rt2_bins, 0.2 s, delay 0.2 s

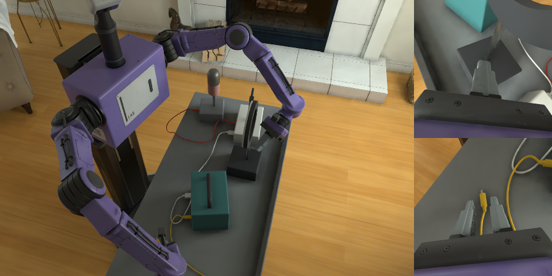R 414 -321 35, -59 39 -71, 55 84 0, 28. L 530 183 109, -28 -74 -61, -93 36 0, 0. Base. Camera 827 -626 1140, -36 55 -75, 85 53 -2

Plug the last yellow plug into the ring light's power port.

0 127 129 126 128 128 128 180 128 128 128 128 128 128 255 128 128 128
